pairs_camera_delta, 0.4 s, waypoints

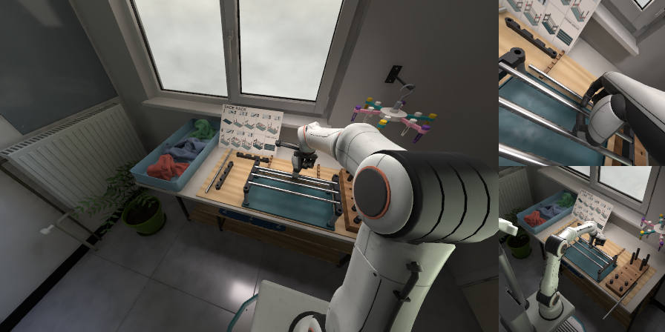R 228 48 832, -5 86 52, 33 -47 82, 7, tips 25 47 154, 27 87 157, 9 64 90, -14 61 80, -31 59 73. Base. Camera 731, 0 -73 -68

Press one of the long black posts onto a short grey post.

position x=+0 y=-26 z=-22 rotation rx=+0.2 ry=-0.4 rz=+0.3 grip=+1 thumb thumb_x=+0 thumb_y=+0 thumb_z=+0 index index_x=-1 index_y=+0 index_z=-1 middle middle_x=+0 middle_y=-2 middle_z=+14 ring ring_x=+0 ring_y=-3 ring_z=+11 little little_x=+1 little_y=-3 little_z=+9 | base forward=+0 left=+0 turn_left=+0.1
